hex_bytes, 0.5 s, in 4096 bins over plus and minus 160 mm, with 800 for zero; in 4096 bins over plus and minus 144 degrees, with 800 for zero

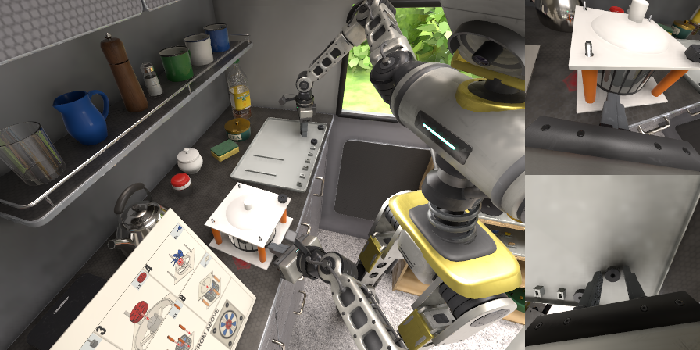R 122 610 948, 0 100 0, -3 0 100, 36. L -17 611 401, -61 50 61, 71 1 70, 0. Base. Camera 1491, -5 66 75, 100 8 0

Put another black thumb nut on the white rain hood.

7F77FF810800800800FEE800800800800800800FFF800800800
